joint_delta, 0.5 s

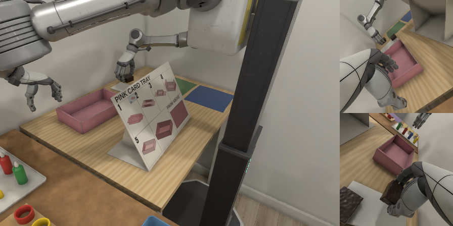R joints 30 28 -31 66 -105 69 105, 585 -128 91, 1 -1 -100, 5 100 -1, 53, tips 13 16 134, 25 85 135, 7 86 135, -11 85 132. L joints 35 69 -51 93 115 -59 -82, 548 378 172, 6 -5 -100, 5 100 -5, 79, tips 11 -4 134, 25 -98 135, 7 -99 135, -11 -100 131. Torso joints 941. Base. Camera -196 785 630, 40 -74 -54, -86 -51 7

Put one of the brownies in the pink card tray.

R540440462504460483584485t500504500i500497500m500499499r500499499 L500500500501500501500501t500500500i500500500m500500500r500500500 B500500500
